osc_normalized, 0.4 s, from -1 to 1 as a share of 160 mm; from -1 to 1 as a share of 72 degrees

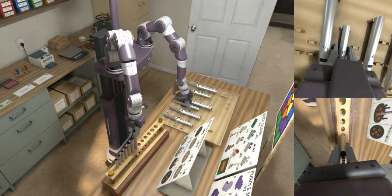R 366 -462 263, 1 -7 -100, 100 7 0, 21. L 473 152 31, 42 0 -91, 1 -100 0, 32. Base. Camera 810 -1109 1147, -38 67 -63, 87 49 0

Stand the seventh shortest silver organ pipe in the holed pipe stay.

[0.000, 0.005, -0.071, 0.000, 0.000, 0.000, 0.81, -0.001, 0.002, -0.002, 0.000, 0.000, 0.000, 0.32, 0.000, 0.000, 0.000]
